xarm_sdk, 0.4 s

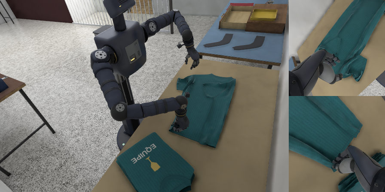R 489 -140 60, -61 -7 -79, 78 9 -61, 0, tips 15 38 125, 21 52 126, 4 52 126, -12 47 122, -28 49 109. L 346 316 180, -33 4 -94, -93 12 33, 38, tips 13 -20 125, 24 -74 129, 1 -71 128, -14 -72 123, -29 -74 112. Base. Camera 859 -744 942, -53 54 -66, 79 59 -15
right.set_servo_cartesian([489.3, -139.7, 59.8, -142.1, 0.1, 96.6])
right.set_gripper_position(0)
right.move_thumb(15.1, 38.3, 125.4)
right.move_index(21.4, 51.7, 126.1)
right.move_middle(3.7, 51.5, 125.5)
right.move_ring(-12.4, 47.3, 121.7)
right.move_little(-28.1, 49.0, 109.4)
left.set_servo_cartesian([346.4, 316.4, 179.6, 160.4, 0.1, -97.5])
left.set_gripper_position(335)
left.move_thumb(13.2, -20.0, 124.6)
left.move_index(24.3, -74.1, 129.3)
left.move_middle(1.2, -71.4, 127.8)
left.move_ring(-13.6, -72.5, 123.1)
left.move_little(-29.5, -74.2, 111.7)
base.move(0.0, 0.0, 0.0)

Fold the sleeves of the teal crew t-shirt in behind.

right.set_servo_cartesian([489.2, -139.6, 59.9, -142.1, 0.1, 96.6])
right.move_thumb(22.0, 85.6, 96.6)
right.move_index(18.0, 25.1, 111.9)
right.move_middle(5.1, 38.4, 118.3)
right.move_ring(-12.4, 47.5, 121.7)
right.move_little(-27.9, 49.3, 109.3)
left.set_servo_cartesian([340.0, 319.0, 151.8, 162.5, 0.2, -97.5])
left.set_gripper_position(568)
left.move_thumb(13.3, -6.2, 122.8)
left.move_index(22.2, -86.3, 126.5)
left.move_middle(3.6, -85.9, 125.5)
left.move_ring(-12.1, -86.3, 121.5)
left.move_little(-27.5, -87.2, 109.7)
base.move(0.1, 0.0, 0.0)
